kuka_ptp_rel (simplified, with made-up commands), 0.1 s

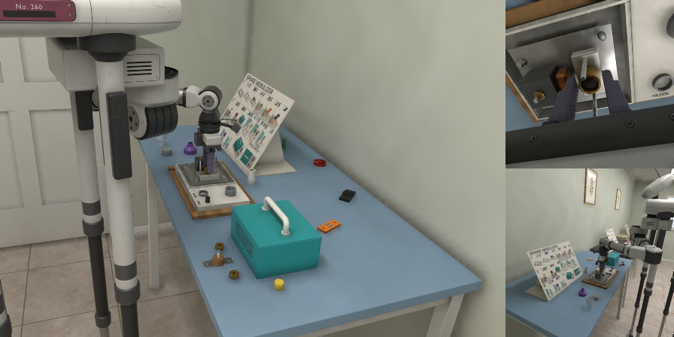R joints -106 86 94 143 96 91 153, 484 165 910, 0 0 -100, -19 -98 0, 33. Torso joints 677. Base. Camera -107 -986 1490, 50 76 -41, 85 -52 7

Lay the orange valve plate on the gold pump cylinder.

PTP_REL {A1 0.02, A2 0.24, A3 -0.60, A4 0.04, A5 -0.62, A6 0.17, A7 -0.03}
